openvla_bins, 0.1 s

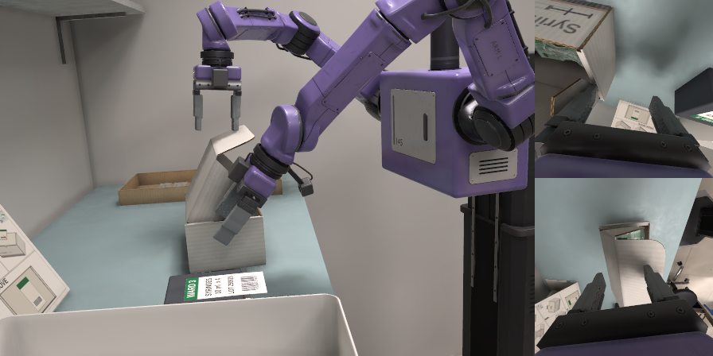R -107 -113 1150, -2 99 14, 97 -2 24, 68. L -76 78 957, -58 77 26, 6 36 -93, 93. Base. Camera 391, -7 -97 -22

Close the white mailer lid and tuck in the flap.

128 128 128 128 128 128 183 128 131 129 128 128 128 254 128 128 128
